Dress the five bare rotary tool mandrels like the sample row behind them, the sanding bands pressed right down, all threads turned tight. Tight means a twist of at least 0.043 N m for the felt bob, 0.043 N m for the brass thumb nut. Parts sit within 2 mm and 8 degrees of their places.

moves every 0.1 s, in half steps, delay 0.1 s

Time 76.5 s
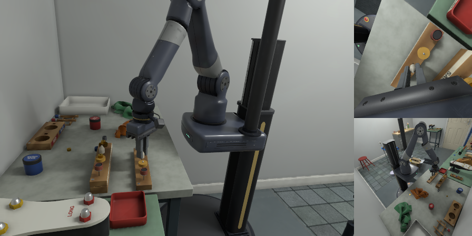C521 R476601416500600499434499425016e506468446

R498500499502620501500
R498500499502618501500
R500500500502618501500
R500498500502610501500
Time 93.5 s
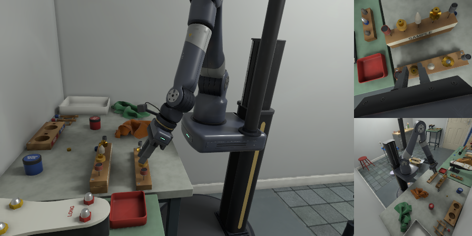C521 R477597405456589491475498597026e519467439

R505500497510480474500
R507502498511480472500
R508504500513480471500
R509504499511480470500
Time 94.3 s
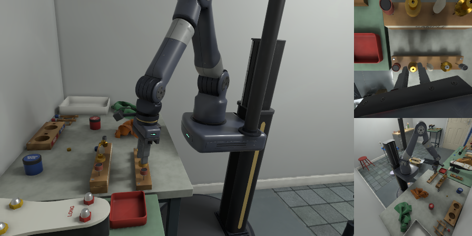C521 R478598405496600499449499586026e510469442

R504502499
R503500499503498499500
R503500499
hold
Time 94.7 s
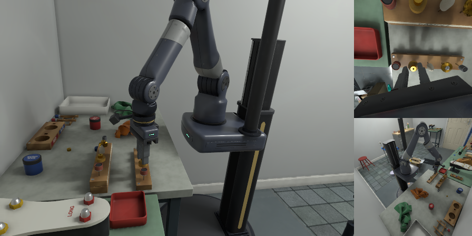C521 R478598405500600501446500584026e509470441

hold
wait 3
R502502501
R504502501500500500482
R504502501
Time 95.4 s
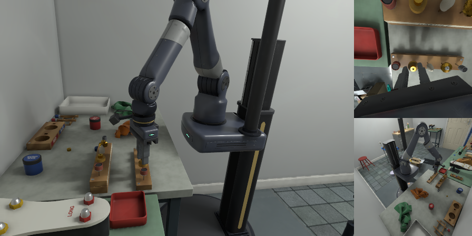C521 R478598405500600501446500584023e509470441

hold
hold
R501502498500502500500
R501502498500512500500
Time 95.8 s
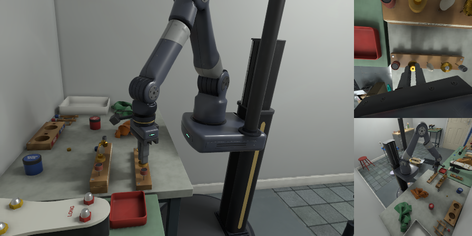C521 R478598405500600501447500585014e509470441

R501502498499528502504
R501502498501562503500
R500502500501596503500
R500502500501610503500
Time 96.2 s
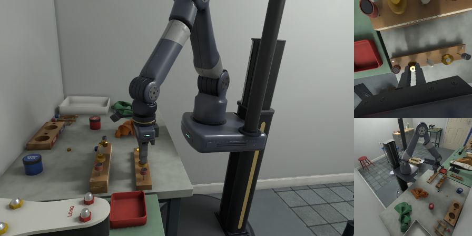C521 R478598405500600501489499599014e509470441

R500502500501612503500
R500502500501612503500
R502502501501614503500
R502502501501614503500
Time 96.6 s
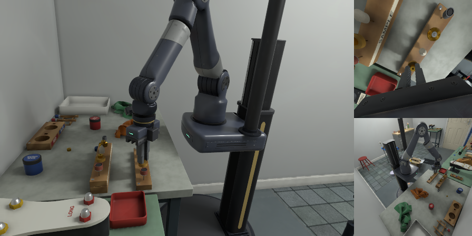C521 R478598405500600500567500574014e509470441

R502502501501612503500
R502502501502614501500
R502502501502614501500
R502502501501614503500
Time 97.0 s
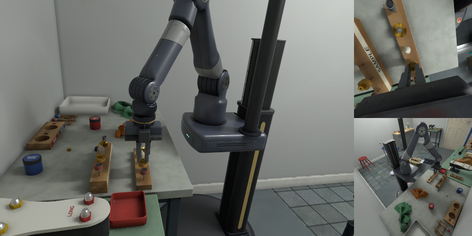C521 R478599405500600501600500498014e509470441

R502502501501608503500
R502502501502580501500
R502500501502552501500
R502500501502540501500
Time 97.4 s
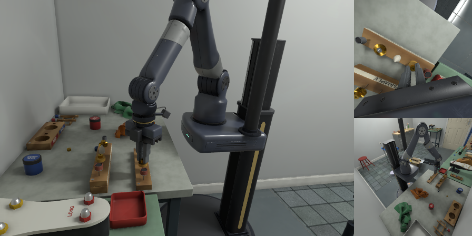C521 R478599405500600501580500440014e509470441

R502500501502538501500
R502500501502538501500
R502500501501542503500
R502500501501568503500
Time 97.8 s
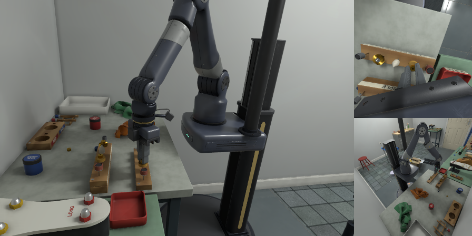C521 R478599405500600501559500419014e509470441

R502500501501596503500
R502500501502610501500
R502500501501614503500
R502500501501612503500
